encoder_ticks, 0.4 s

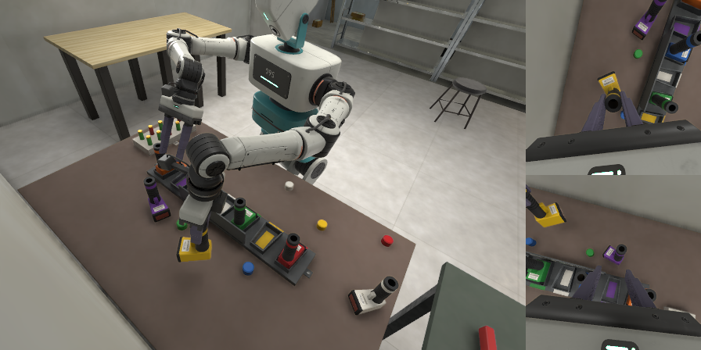R joints 99 13 -87 86 -104 78 55, 569 36 196, 44 17 -88, 35 -94 0, 56. L joints 98 31 -83 38 -89 97 -44, 638 340 195, 8 -11 -99, -79 -62 0, 32. Torso joints 300. Base. Camera 779 674 747, -50 -51 -70, -77 63 9
3175,2191,1053,3028,861,2938,2672,56,3166,2399,1108,2477,1035,3152,1547,32,300,0,0,2048

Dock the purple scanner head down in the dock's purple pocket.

3143,2047,1036,2706,864,2918,2595,56,3200,2390,1108,2381,1038,3210,1264,0,300,0,0,2048
